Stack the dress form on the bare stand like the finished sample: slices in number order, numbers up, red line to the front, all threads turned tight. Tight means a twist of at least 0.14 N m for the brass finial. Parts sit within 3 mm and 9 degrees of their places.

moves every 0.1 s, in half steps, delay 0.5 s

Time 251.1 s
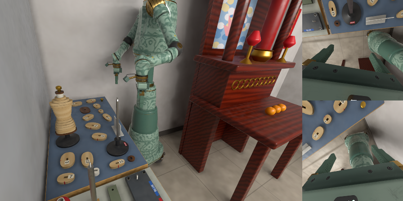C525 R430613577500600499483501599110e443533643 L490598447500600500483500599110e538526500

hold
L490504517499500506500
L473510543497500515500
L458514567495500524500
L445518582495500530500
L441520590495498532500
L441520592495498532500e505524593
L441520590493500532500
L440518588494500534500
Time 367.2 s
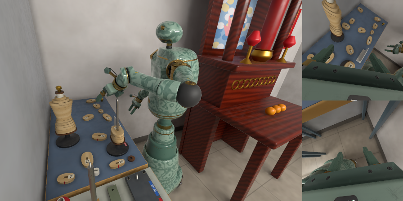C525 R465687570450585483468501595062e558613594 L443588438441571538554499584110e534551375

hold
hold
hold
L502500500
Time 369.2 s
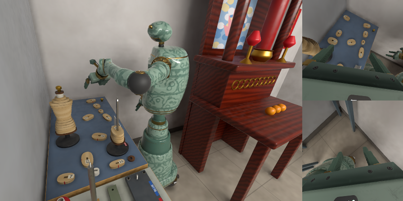C525 R475692610450587502504500600062e567612601 L411588486453571553574499567110e481551401

B514477454
B511483467
B506490481
hold
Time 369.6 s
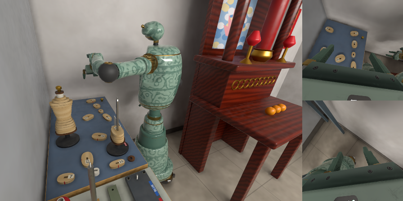C525 R485692635452587513525500597062e572612607 L396588527465571561587499550110e447551429

hold
hold
hold
hold
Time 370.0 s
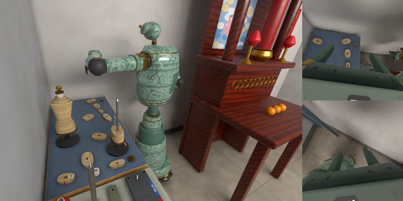C525 R492693647453587517535500594062e576612610 L392588549472571564591499541110e432550446

hold
hold
hold
hold
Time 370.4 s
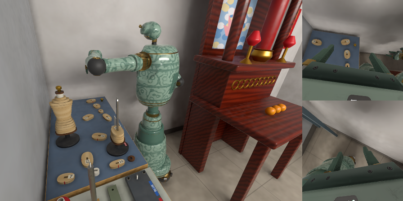C525 R492692647453587518535500593062e576612610 L392588549472571565591499541110e432551446

L487506524500490500500
L474518547500478500500
L465544560500474500500
L463568560500474500500
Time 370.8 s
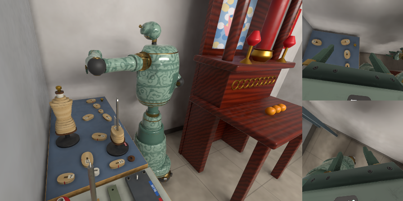C525 R492692647453587518535500594062e576612610 L392588549472571565591499541110e432551446

L469582550500476502500
L473590543500480502500
L478594536500484502500
L479600532502484501500
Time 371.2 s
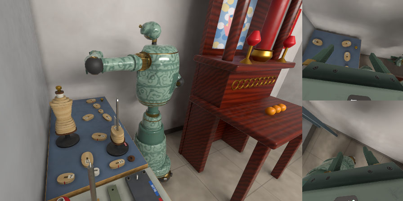C525 R492692647453587518535500594062e576612610 L387593557464571560586499552110e424552454

L482600529502486501500e488560546
L484602526500488502500e492558547
L485604524500490502500
L487602524500490500500
